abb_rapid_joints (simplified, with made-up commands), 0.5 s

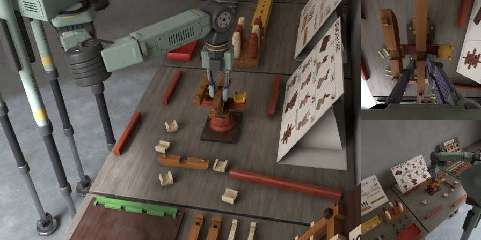R joints 46 104 -82 109 -74 93 -44, 681 80 156, 0 0 -100, 95 30 0, 26. Torso joints 586. Base. Camera 1242 -910 939, -46 64 -61, 84 53 -8
MoveAbsJ [46.3,104.2,-82.3,108.6,-74.0,92.6,-43.6], v10, fine, tool0;
g_MoveTo 25.9;
Set_torso [585.6];
Set_base [0.0,0.0,0.0];

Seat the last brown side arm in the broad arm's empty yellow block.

MoveAbsJ [46.7,105.9,-80.1,107.5,-71.7,94.3,-42.9], v50, fine, tool0;
g_MoveTo 30.4;
